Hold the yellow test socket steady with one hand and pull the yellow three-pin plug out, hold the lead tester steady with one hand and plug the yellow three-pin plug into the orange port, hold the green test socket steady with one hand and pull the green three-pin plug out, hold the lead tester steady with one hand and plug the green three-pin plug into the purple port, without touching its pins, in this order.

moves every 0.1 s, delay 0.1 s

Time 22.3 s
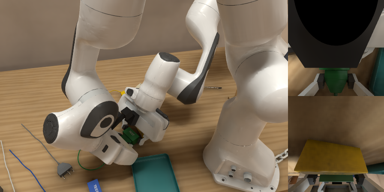C542 R488655370459584464566500424072e582571465 L483655365552573545566500425041e513512350

hold
hold
hold
hold
R500502500 L498500499500500501500
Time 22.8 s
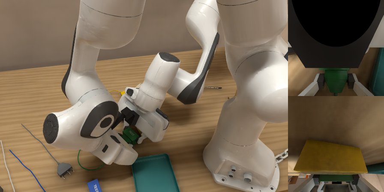C542 R488655370459584464566500424055e582571465 L483655365552573545566500425041e513512350

R501503501 L496499498
R502504501 L494499497500500501500
R503505501501499499500 L492498495499499502500
R503504501 L490498493
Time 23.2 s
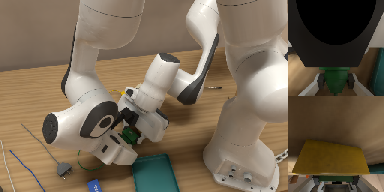C542 R488655370459584464565500424055e582572464 L483655365551573545566500424041e513512350

R503501502 L488498491500500501500
R503501501500500499500 L488498489
R502500501 L489499489500500500500
R501501500 L493500493
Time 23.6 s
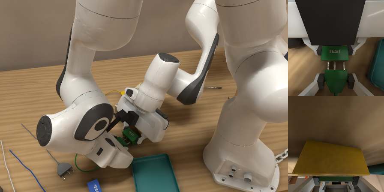C542 R488656370460584464566500425055e582572465 L479654362551574544566501425041e512513349

R499502500 L496501496
R500505500
R500504500
L500500500
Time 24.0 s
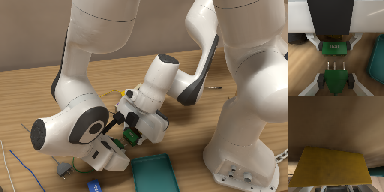C542 R488657370459584464566500425055e582573465 L478655360551573545565500424041e511514348

hold
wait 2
R500501500500500500510
R500501500500500500509
hold
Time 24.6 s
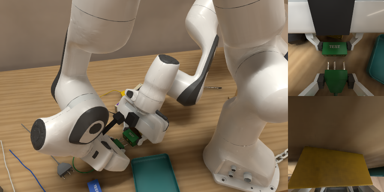C542 R488657370459584464566500425064e582573464 L478655360551573545565500424041e511514348

hold
R500498500 L500499500
R501495501 L499494499
R502490503 L497486498
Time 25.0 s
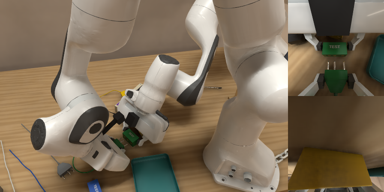C542 R488657370459584464566500425064e582573464 L478654360551573545565500424041e511513348

R504482509502501501500 L495473502500503500500
R506476518506502501500 L495462507500507499500
R504479529511503502500 L495454514500510499500
R502487539516504503500 L496452518501512499500
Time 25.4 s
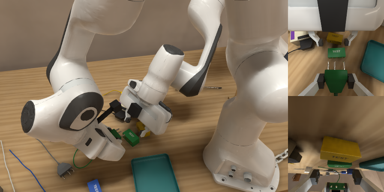C542 R490648376457585470564505423064e582562466 L476641362554573541561500420041e518508349

R501492544518504504500 L496451521500514500500
R500490543518504505500 L496452522500514499500
R499493543518504505500 L496458525500516499500
R499496539516503504500 L496467527501518499500
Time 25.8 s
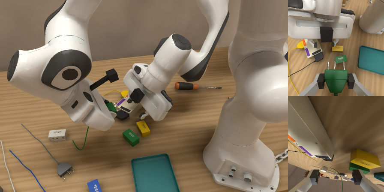C542 R491644395449586494558529424064e588546465 L474620371561574529543500410041e530501352

R498504526511502502500 L495480529501519499500
R497510511 L495492529500518499500
R499510503 L496499530500518499500
L495500530500519499500
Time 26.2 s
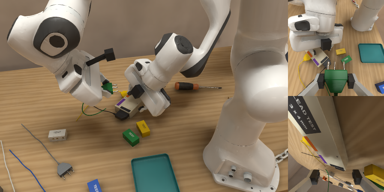C542 R490647404447585506556540427064e591543464 L472613383567573511517500401041e531501356

L494500529500519499500
L495501529500518500500
L495506529500518500500
L495514529500518500500
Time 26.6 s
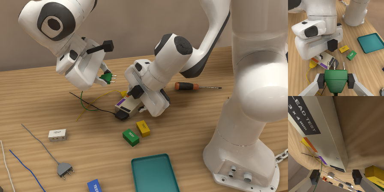C542 R490647404447585506555540427064e590544464 L470613396568573492488500401041e525505362

L495527527500517500500
L495538525500516500500
L496546522500514500500
L496549520501513500500
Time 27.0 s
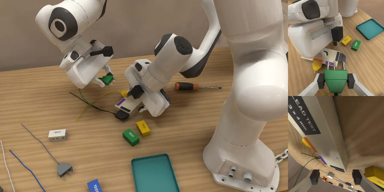C542 R490647404447585506556540427064e590544464 L467626408564572474463500407041e515513370

L496548519501512501500
L497545517500511501500
L497533513500508501500
L498521508500505501500
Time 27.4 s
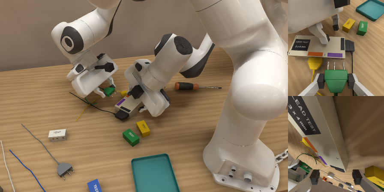C542 R490647404447585506556540427064e590544464 L466644415560572464449500414041e506526379

L498509504
R500500500 L500504500
hold
hold
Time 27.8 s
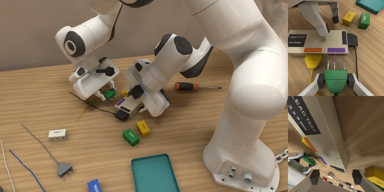C542 R490647404447585506555540427064e590544464 L465650417557572462445500417041e504530382

R500500500500500500470 L501505499
R500501500 L502511498
R500505500 L505514497
R499510501 L505513497
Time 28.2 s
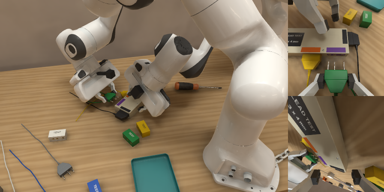C542 R490647404447585506555540427054e590544464 L466653416557572462445500417041e503531382

R498512502 L505508497
R497511503 L504502497
R497508502
R498505501 L501500499
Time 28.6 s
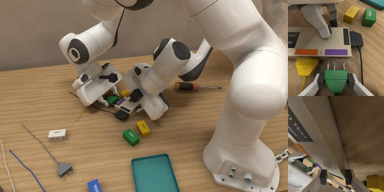C542 R489652404447585506555540427034e589547463 L468655415557573462445500417041e503531382

R500505502
R502506502501500500500
hold
R502506502
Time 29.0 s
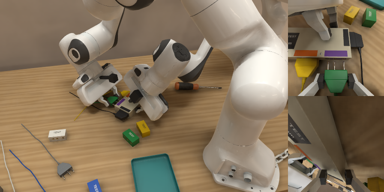C542 R489652405447584506555541427034e589548463 L468656415557573462445500417041e503531382

R502506502500500499500
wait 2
R501506502 L500500500500500499500
L501500500
L503500499
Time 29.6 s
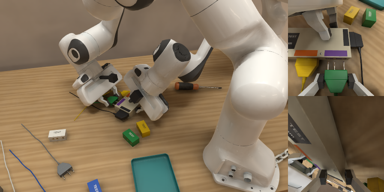C542 R489652405446584507556541428034e589548463 L468656415558572462445500417041e503531382

L504500498
L504500497
L504500497
R501506503 L505500496
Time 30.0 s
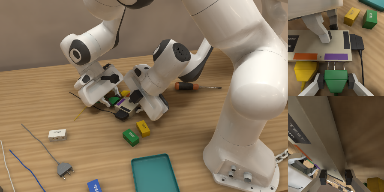C542 R489652405446584507556541428034e589548463 L470656414558572462445500417041e503531382

R500506504 L505500496
hold
hold
hold
R498506506 L505501497
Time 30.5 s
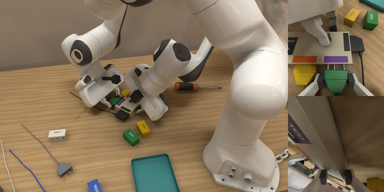C542 R489652405447584506556541428034e589547463 L471656413557573462445500417041e504529381

R496505508500502499500 L508502495499500498500
R494505511501502500500 L509503494
R491504514501502500500 L510503494499500497500e498501496
R490504515501503500500 L511504493498500497500
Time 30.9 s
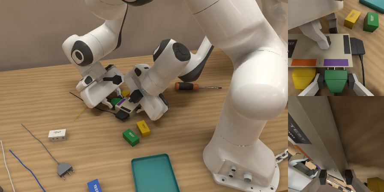C542 R489652405447584506556541428036e589547463 L472656413558572462445500416041e504529381

R490503516 L512504492
hold
R491504513502503501507
R493504509502502501500 L506503495499501499500
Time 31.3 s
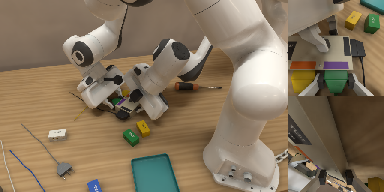C542 R489652405447585506556540427037e589547464 L473656412559572462446500416041e504529380

R497505505501501500500 L503501497500501500500
R499506501 L500500499
R502506499501500500500 L498500500501500500500
R502506499
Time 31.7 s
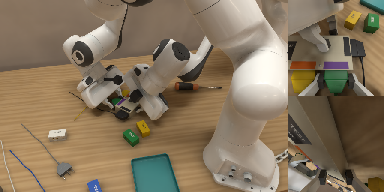C542 R489652405447584507556541427036e589547463 L473656412558572462445500416041e504529380

R501506500 L500500500
R501506501 L500500500500500500500
hold
hold
R500500500500500500500
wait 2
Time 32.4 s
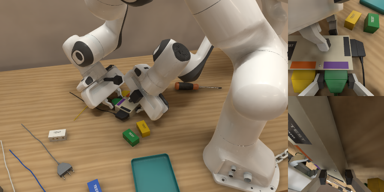C542 R489652405447584507556541428035e589547463 L473656412558572462445500416041e504529380

hold
R500500500
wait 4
R500500500500500500509 L500500500500500500510
L500500500500500500504
hold
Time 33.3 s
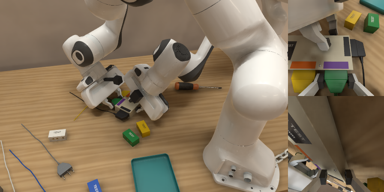C542 R489652405447584507556541428035e589547463 L473656412558572462445500416048e504529380

hold
hold
hold
R501498500 L499497501
R502494499 L497491502
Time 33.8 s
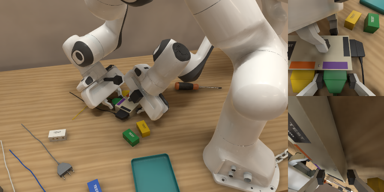C542 R489652405447584507556541428043e589547463 L473656412558572462445500416045e504529380

R502489498499500500500 L495487503
R502486497 L495486503
R501487498 L497490502
R501494499500499500500 L498495501
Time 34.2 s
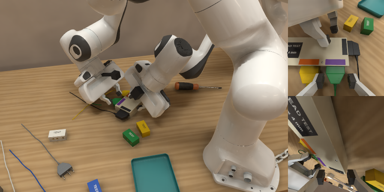C542 R490647404446584506556540427043e590544464 L471650413558572463445500416045e505527379

hold
hold
hold
R502494500500500500513 L498493501500500500526
R504488501 L497486501500499500500
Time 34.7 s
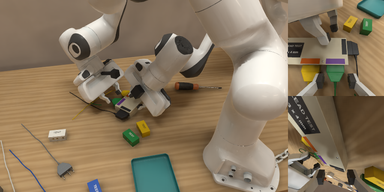C542 R490647404446584505556540428043e590543464 L471650413558572462445500416045e505526379

R509481507 L499484495501493502500
R514479518 L504489486501487502500
R517477524500501499500 L506493481502484503500
R518479528 L509497480502483503500
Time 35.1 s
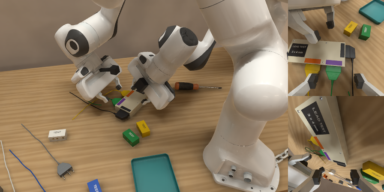C542 R494639408446584505556541428056e594535466 L471644411560574469454500411071e508521376

R519480527501501499500 L509499478501482503500
R517481526 L509499478501482504500
R513486519 L508498479501482504500
R508492513 L508498479501483504500
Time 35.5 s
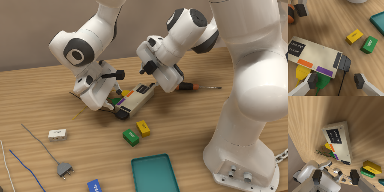C542 R502630419446584506556541427056e601522473 L474643402562577487479500402071e513514369

R504497506 L509499478500483504500
R501499502 L509499479500483504500
L508499479500483503500
L508499479500483503500
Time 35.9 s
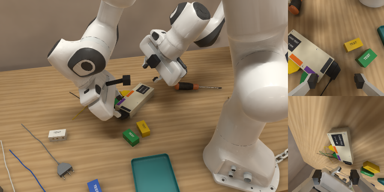C542 R504628423447584506556541427056e603519475 L478643392559581504506500400071e520508363

L508499478499482504500
L509499478498483504500
L508498479498483504500
L508499479499483503500
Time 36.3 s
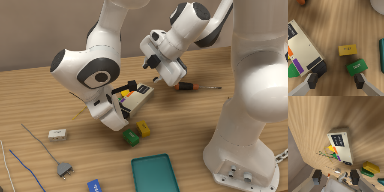C542 R504628423447585507556541427056e603519475 L482642383551584518533500405071e526504358

L508499478499483503500
L508500479498483503500
L507506482497485503500
L508513486498488502500
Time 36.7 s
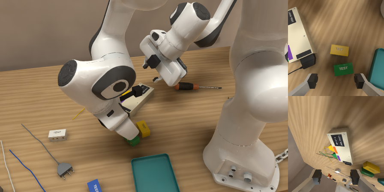C542 R504628423447585507556540427056e603519475 L485642374541587528557500418071e533500355

L506516493499493501500
L503514498
L501508501
hold
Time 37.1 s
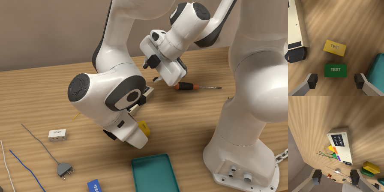C542 R504628423447585507556540427056e603519475 L488648370535588531566500425071e530502354

L500500500
hold
L500501500
L500504501
L501509502500501500500
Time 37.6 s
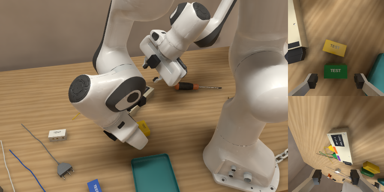C542 R504628423447585507556540427056e603519475 L488648370535588531566500425071e529502354

L502514502
L502517502
L502515501
L501511501
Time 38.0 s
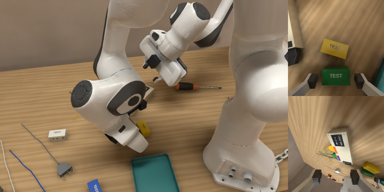C542 R504628423447585507556540427056e603519475 L488654371536588531565500424071e524505355

L500506501
L500502500
hold
hold
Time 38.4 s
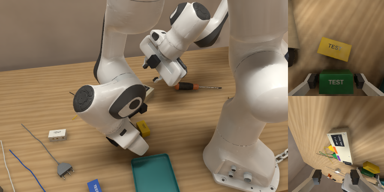C542 R504628423447585507556540427056e603519475 L489657371536588531565500424071e520507356

L500500500500501500473
hold
L500500500500500500500
hold
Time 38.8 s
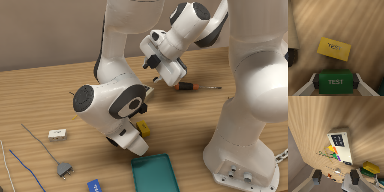C542 R504628423447585507556540427056e603519475 L489657371536588530565500424055e520507356

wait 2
L500493500
L499487499
L491482490500503500500
L482481480500506499500
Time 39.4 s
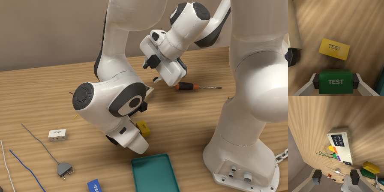C542 R504628423447585507556540427056e603519475 L488654371535588530565500424055e523505355

L472486470500508500500
L467496462500510500500
L466501459500510499500
L467503462500510500500
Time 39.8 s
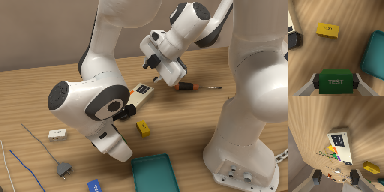C542 R504628423447585507556540427056e603519475 L478649358539588526555500416055e523505352

L476511473500507501500
L487519486500504500500
L495518495
L498511499499500501500
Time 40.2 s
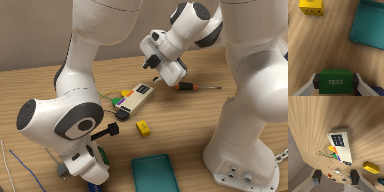C542 R504628423447585507556540427056e603519475 L467653346543588522545500411055e513512349

L500506500
L501504501
hold
hold
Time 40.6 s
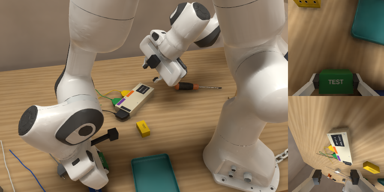C542 R504628423447585507556540427056e603519475 L467657346542588521545500411055e511514349

hold
L500500500500500500515
hold
hold
hold
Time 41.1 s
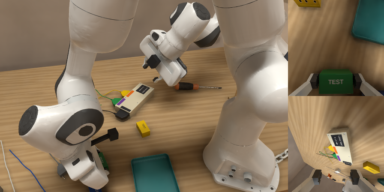C542 R504628423447585507556540427056e603519475 L467657346542588521545500411063e511514349

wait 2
L500498500
L500495500
L500488500
L500480500
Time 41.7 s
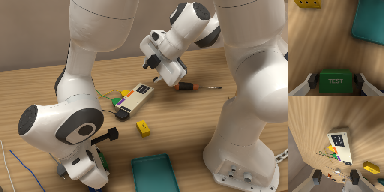C542 R504628423447585507556540427056e603519475 L467656346542588521545500411070e512513349

L498473498
L495467495
L492463492
L490461489
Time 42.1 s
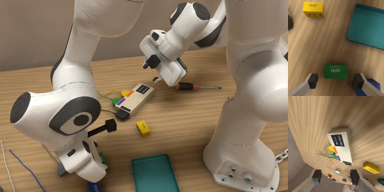C542 R504628423447585507556540427056e603519475 L466645345542589521545500411070e519507349

L491466489
L492476492
L496488496
hold
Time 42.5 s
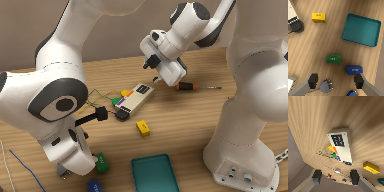C542 R504628423447585507556541427056e603519475 L462631341541589521545500411070e527503348

L500499500
hold
hold
hold
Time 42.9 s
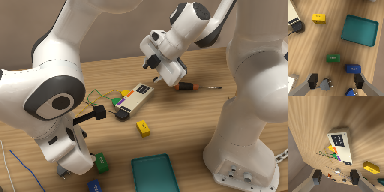C542 R504628423447585507556541427056e603519475 L462629340542588521545500411070e527503347

hold
hold
hold
hold
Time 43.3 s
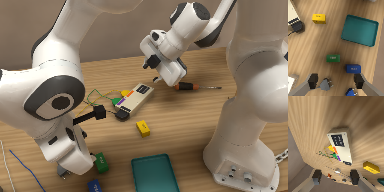C542 R504628423447585507556540427056e603519475 L462629340542588521545500411070e527503348

hold
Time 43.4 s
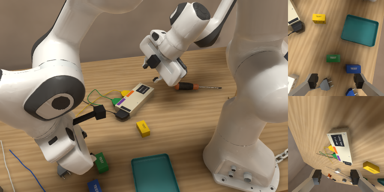C542 R504628423447585507556540427056e603519475 L462629340542588521545500411070e527503348

hold
hold
hold
hold
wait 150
done
